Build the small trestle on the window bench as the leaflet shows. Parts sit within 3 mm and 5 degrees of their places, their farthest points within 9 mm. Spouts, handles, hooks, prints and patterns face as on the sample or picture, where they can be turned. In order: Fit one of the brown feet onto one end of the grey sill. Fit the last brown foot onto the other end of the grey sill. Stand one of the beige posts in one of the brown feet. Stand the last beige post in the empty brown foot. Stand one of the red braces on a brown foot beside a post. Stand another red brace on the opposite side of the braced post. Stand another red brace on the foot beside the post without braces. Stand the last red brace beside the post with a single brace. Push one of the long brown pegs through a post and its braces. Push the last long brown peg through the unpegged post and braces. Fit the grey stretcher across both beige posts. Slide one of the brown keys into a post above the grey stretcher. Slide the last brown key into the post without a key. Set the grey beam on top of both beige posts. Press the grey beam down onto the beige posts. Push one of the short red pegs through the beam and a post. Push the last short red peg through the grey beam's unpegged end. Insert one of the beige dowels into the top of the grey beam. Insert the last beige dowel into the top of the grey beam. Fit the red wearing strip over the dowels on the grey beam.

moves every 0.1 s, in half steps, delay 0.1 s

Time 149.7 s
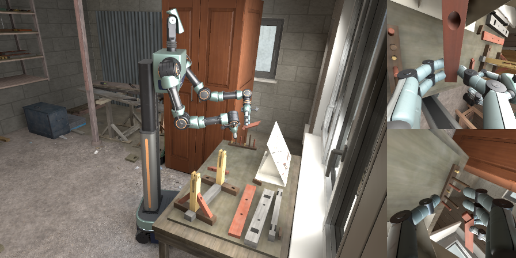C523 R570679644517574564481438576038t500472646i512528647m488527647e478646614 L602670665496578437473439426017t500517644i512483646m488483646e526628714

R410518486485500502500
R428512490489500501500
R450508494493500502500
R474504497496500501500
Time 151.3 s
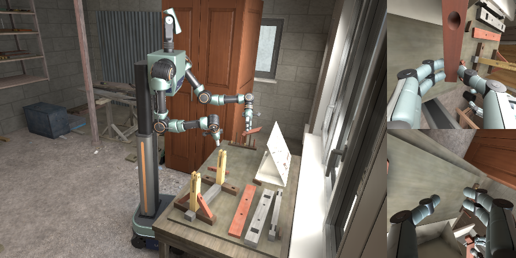C523 R543683610523581554490447584038t500472646i512528647m488527647e451646593 L596670629490578438465439429017t500517644i512483646m488483646e524628681

B491437458
B491434457
B491433455
B490430453
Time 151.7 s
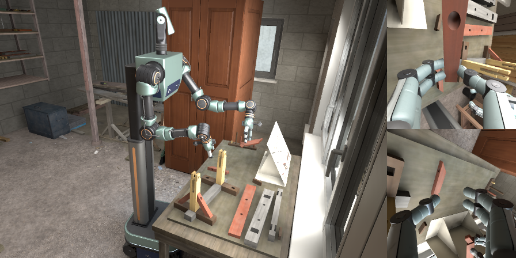C523 R528683572529581550501447585038t500472646i512528647m488527647e434646566 L583670585482578440457439434017t500517644i512483646m488483646e518628644

B491432455
B491434456
B491435457
B492440461
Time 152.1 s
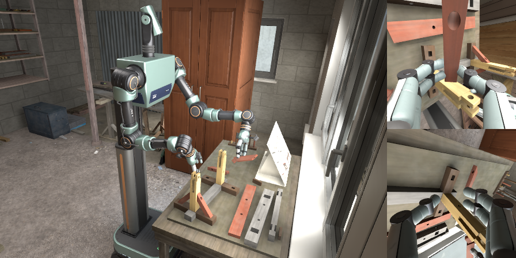C523 R506683534536581546512447584038t500472646i512528647m488527647e413646541 L563670538474578443448439440017t500517644i512483646m488483646e507628607

B493445463
B494452468
B495459473
B496467478
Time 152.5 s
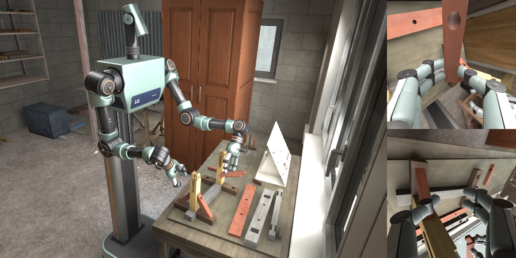C523 R486683506541581542521447582038t500472646i512528647m488527647e395646525 L542670505468578446442439446017t500517644i512483646m488483646e495628581

B498476483
B499485490
B499494496
hold
